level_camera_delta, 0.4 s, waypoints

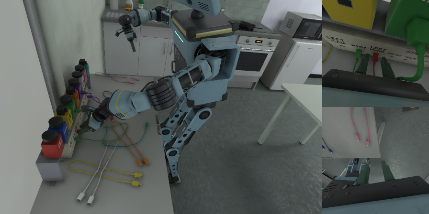R -124 593 1410, 37 91 -21, -13 27 95, 34. L -304 745 705, -68 73 -7, -11 0 99, 34. Base. Camera 798, 8 62 78, 99 -13 0

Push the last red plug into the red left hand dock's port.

R500500500 L557459509501498493500 B500500500
